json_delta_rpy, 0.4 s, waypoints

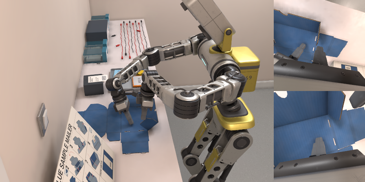R 473 63 900, -34 26 -91, 10 97 24, 0. L 415 137 978, 17 0 -99, 1 100 0, 0. Base. Camera 485 1296 1823, -3 -85 -52, -100 6 -4

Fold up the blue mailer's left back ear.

{"right": {"position": {"x": 53.9, "y": -95.8, "z": 18.3}, "rotation": {"roll": -11.5, "pitch": -14.5, "yaw": 3.5}}, "left": {"position": {"x": 81.0, "y": 52.0, "z": -21.7}, "rotation": {"roll": 0.0, "pitch": 9.8, "yaw": 0.1}}, "base": {"forward": 0.1, "left": -0.1, "turn_left": 0.0}}
